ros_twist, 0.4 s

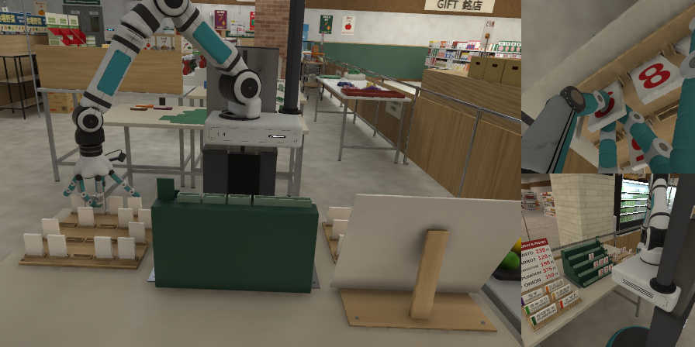R 342 -404 44, 0 0 -100, 100 1 0, 6, tips 0 -11 147, 108 -35 134, 6 8 147, -7 8 147, -106 -35 135. Base. Camera 1388 75 531, -94 1 -34, -1 100 4

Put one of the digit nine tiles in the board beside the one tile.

twist: {linear: {x: 0.003, y: 0.001, z: 0.085}, angular: {x: 0.00, y: 0.00, z: 0.00}}
gripper: {position: 0.000}
thumb: {thumb_x: 0.000, thumb_y: 0.000, thumb_z: 0.000}
index: {index_x: -0.014, index_y: 0.005, index_z: 0.012}
middle: {middle_x: 0.000, middle_y: 0.000, middle_z: 0.000}
ring: {ring_x: 0.000, ring_y: 0.001, ring_z: 0.003}
little: {little_x: 0.009, little_y: 0.004, little_z: 0.008}
cmd_vel: {linear: {x: 0.000, y: 0.000}, angular: {z: 0.000}}
